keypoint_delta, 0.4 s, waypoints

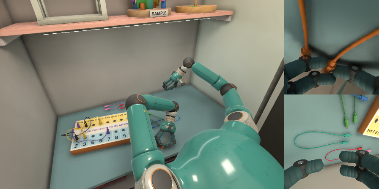R 155 544 914, -53 85 6, -70 -40 -58, 22, tips 0 -20 129, 12 19 131, -12 19 131. L 94 708 552, -28 73 -63, 96 28 -10, 0, tips 0 10 128, 12 -14 130, -12 -1 125. Base. Camera 716, -2 54 84, 100 4 0

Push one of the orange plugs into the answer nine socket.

R499500500498499498504503503t500501499i500500500m500500500 L498496501502499498501500498t500499500i500506499m500495504
